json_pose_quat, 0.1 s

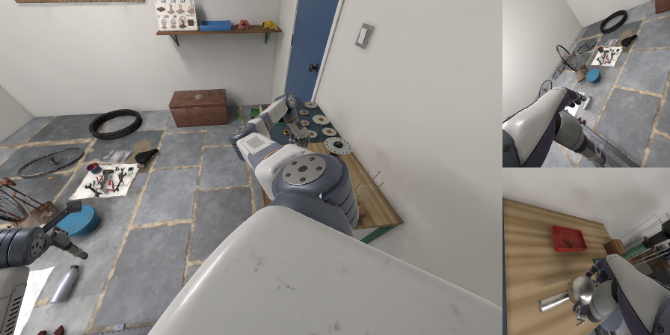R 190 -745 102, 1 0 -100, -98 19 -1, 36, tips 14 12 124, 14 82 125, 6 44 66, -10 41 59, -21 40 54. L 622 50 144, 0 0 -100, -100 0 0, 96, tips 15 12 123, 21 -106 124, 4 -106 125, -13 -107 122, -28 -104 102. Base. Head -61 49. Camera 87 -69 662, 32 -58 -75, -88 -48 0
{"right": {"position": [0.190, -0.745, 0.102], "rotation": [0.003, -0.638, 0.770, -0.001], "gripper": 0.036, "thumb": [0.014, 0.012, 0.124], "index": [0.014, 0.082, 0.125], "middle": [0.006, 0.044, 0.066], "ring": [-0.010, 0.041, 0.059], "little": [-0.021, 0.040, 0.054]}, "left": {"position": [0.622, 0.050, 0.144], "rotation": [0.000, -0.707, 0.707, 0.000], "gripper": 0.096, "thumb": [0.015, 0.012, 0.123], "index": [0.021, -0.106, 0.124], "middle": [0.004, -0.106, 0.125], "ring": [-0.013, -0.107, 0.122], "little": [-0.028, -0.104, 0.102]}, "base": [0.000, 0.000, 0.000], "head": [-1.068, 0.850]}

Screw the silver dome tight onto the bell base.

{"right": {"rotation": [0.003, -0.777, 0.629, 0.000], "gripper": 0.041, "thumb": [0.014, 0.010, 0.124], "index": [0.014, 0.086, 0.125], "middle": [0.007, 0.044, 0.066], "little": [-0.021, 0.039, 0.054]}, "left": {"position": [0.623, 0.050, 0.144]}, "base": [0.000, 0.000, -0.001], "head": [-1.067, 0.850]}
